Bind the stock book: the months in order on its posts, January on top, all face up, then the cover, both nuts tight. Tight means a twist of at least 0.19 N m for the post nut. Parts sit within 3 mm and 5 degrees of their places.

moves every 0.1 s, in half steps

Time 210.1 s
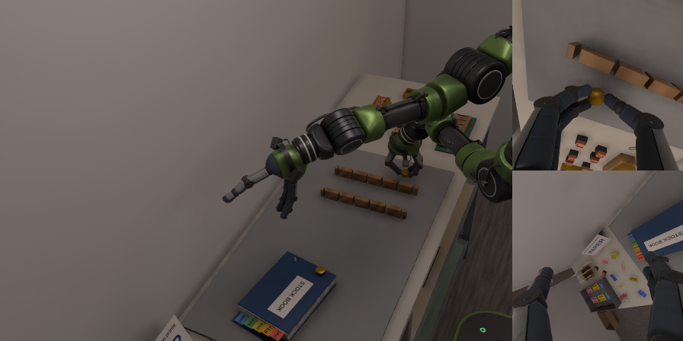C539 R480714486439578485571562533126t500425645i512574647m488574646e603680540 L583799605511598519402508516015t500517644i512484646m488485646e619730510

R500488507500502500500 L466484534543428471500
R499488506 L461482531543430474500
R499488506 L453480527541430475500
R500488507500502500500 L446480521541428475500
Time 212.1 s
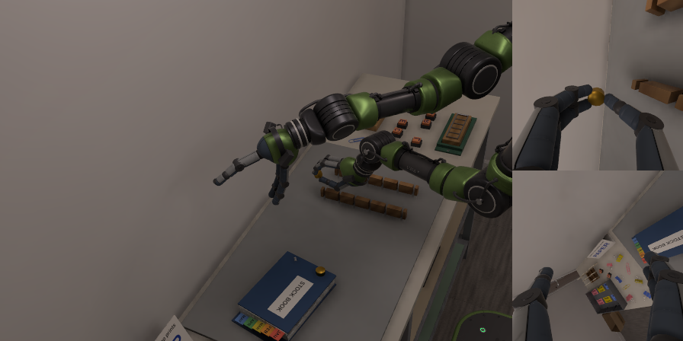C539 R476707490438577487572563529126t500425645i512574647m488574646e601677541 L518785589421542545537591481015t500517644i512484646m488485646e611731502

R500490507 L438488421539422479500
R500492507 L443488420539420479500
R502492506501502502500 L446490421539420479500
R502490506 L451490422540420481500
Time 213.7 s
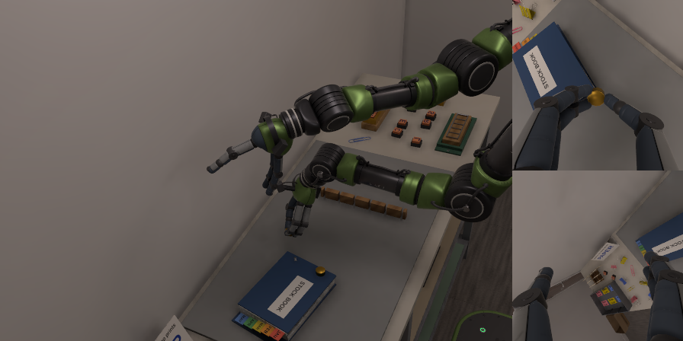C539 R473703494436576487572565526126t500425645i512574647m488574646e600676543 L495786535464587467469522592015t500517644i512484646m488485646e597729498

R501492509 L507514448543424477500
R500490507 L508514450543424477500
R500490507 L509512454543426477500
R502492506500502503500 L508510460541430478500
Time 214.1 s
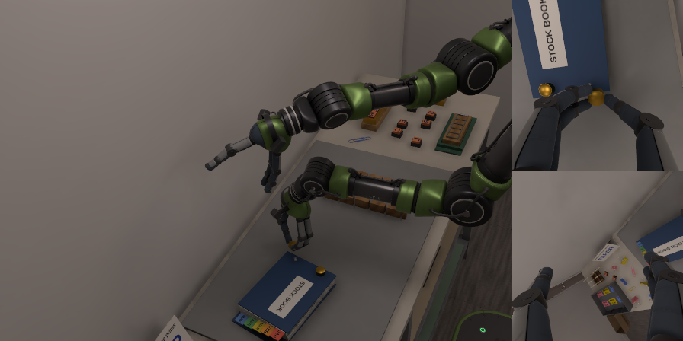C539 R472701495436576487572565526126t500425645i512574647m488574646e599675543 L496789527490598482432507573015t500517644i512484646m488485646e595728494

R503494505 L508508470533444481500
R503496505 L506504481523460488500
R505494504500500500500 L505500489513478493500
hold
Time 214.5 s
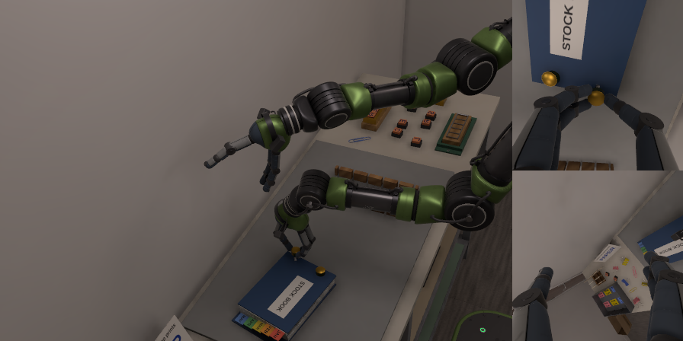C539 R471701496435575488571565526126t500425645i512574647m488574646e599676543 L497790523502600497415504552015t500517644i512484646m488485646e594728492

Lt500488496i500512495m500511496
R505498504
L503498500
hold
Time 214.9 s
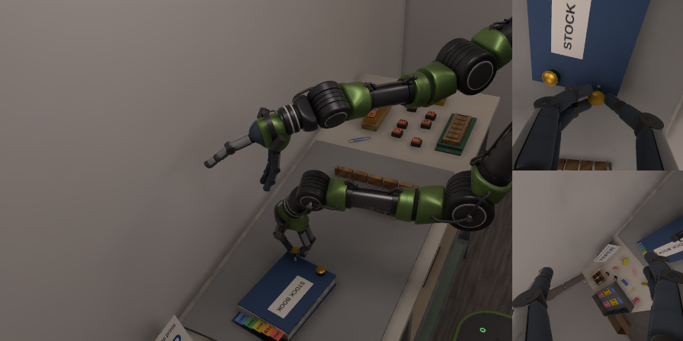C539 R471701496435575488571565526126t500425645i512574647m488574646e599676543 L497790522503600498414504551016t500517645i512485646m488485646e594728491

L503498500500500500500
hold
L502502499
L499506498500502500500
L498510497500504500500
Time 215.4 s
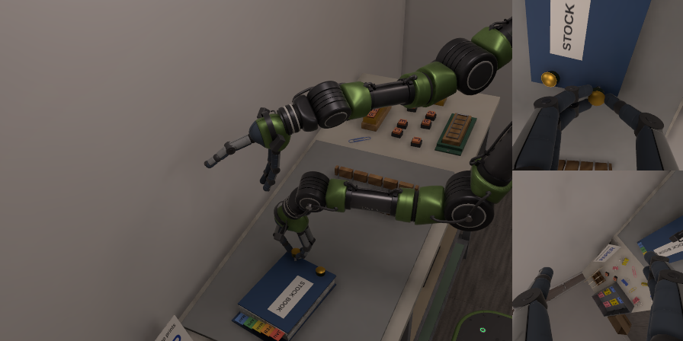C539 R471701496435575488571565526126t500425645i512574647m488574646e599676543 L497791522503600498415504552016t500517645i512485646m488485646e594728491

L498512497t500488496i500510496m500510496
L499514498
L503514500
L503512500
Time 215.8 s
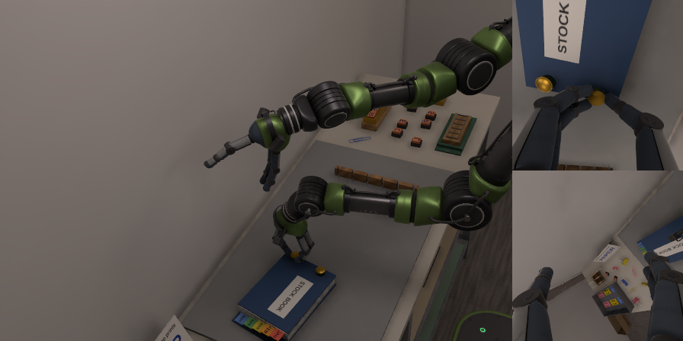C539 R471701496435575488571565526126t500425645i512574647m488574646e599676543 L496794522503600498415504553016t500517645i512485646m488485646e593728491

L503510500
L503508500
L501504502
L504502502
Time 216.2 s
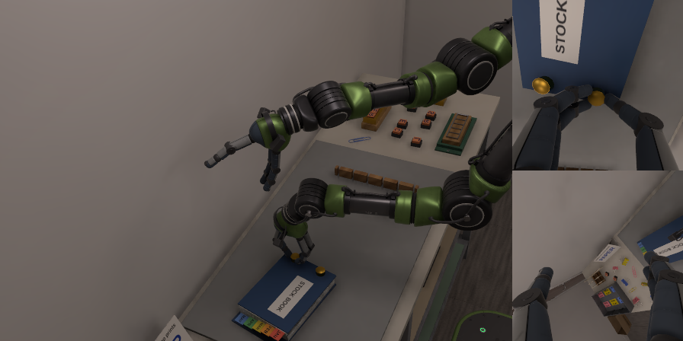C539 R472701496435575488571565526126t500425645i512574647m488574646e599676543 L496795522503600498415504553016t500517645i512484646m488485646e593728491

hold
hold
R496490515498502501500 L503502500
R489480530498504501500
R476464556498508504500
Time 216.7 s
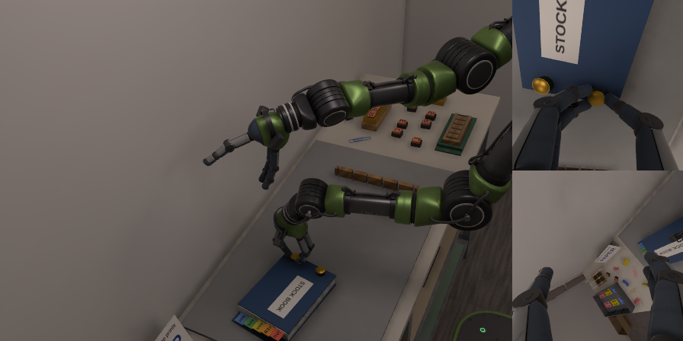C539 R470700498435575488571566525126t500425645i512574647m488574646e599675544 L496795522503600498415504553015t500517645i512484646m488485646e593728491

R466456573496510505500
R465456574496510505500
R474462560496508505500
R487476537
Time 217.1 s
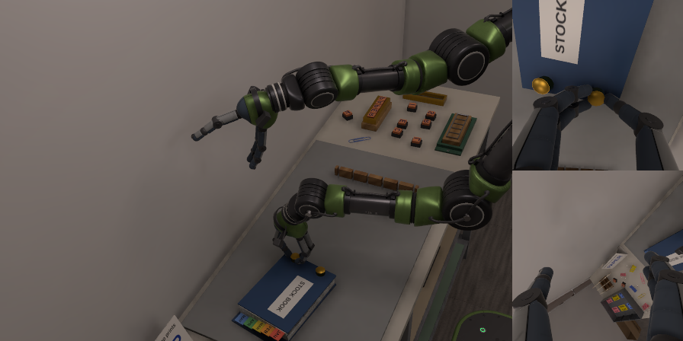C539 R464693510432573490571568519126t500425645i512574647m488574646e596672549 L496795522503600498415504553015t500517645i512484646m488485646e593728491

hold
hold
hold
L502502503500510500500t500486494i500513495m500512495
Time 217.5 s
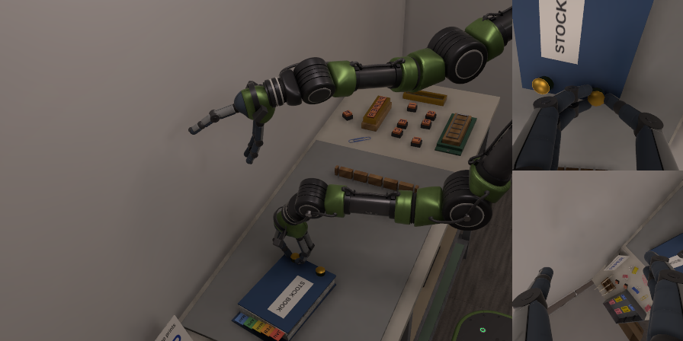C539 R463692511432573490570569518126t500425645i512574647m488574646e595672549 L496795522503600498415504553015t500517645i512484646m488485646e593728491

L499502506500522500500t500482492i500516493m500516493
L499502506500542500500t500481492i500517493
L499500508500562500500i500518493
L501500509500584500500t500483493
